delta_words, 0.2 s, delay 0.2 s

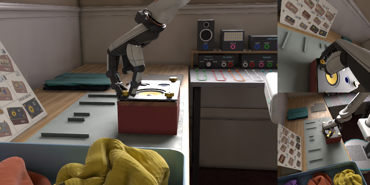R -38 211 944, 0 100 0, -81 1 59, 17, tips 21 48 176, 33 85 177, 9 86 177, -14 57 89, -30 56 81. Base. Camera 347, 0 23 97, 100 2 0

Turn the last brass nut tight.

R left 2 near 1 cw 44 close 17t502525491i498487496m499488496r500501493l500502494
